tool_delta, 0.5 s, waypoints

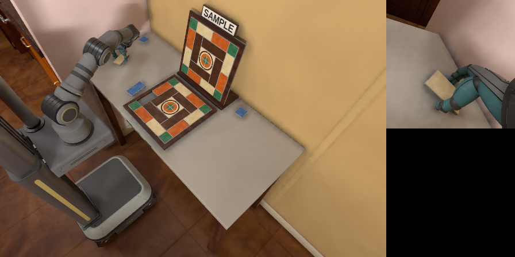R -402 944 1111, -1 100 0, -91 -1 40, 54, tips 13 5 105, 18 72 105, 4 72 106. Base. Camera 960, 1 83 56, 100 -1 0

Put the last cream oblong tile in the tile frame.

R500499499501500500474t501514498i500487499m500490499 B500500500
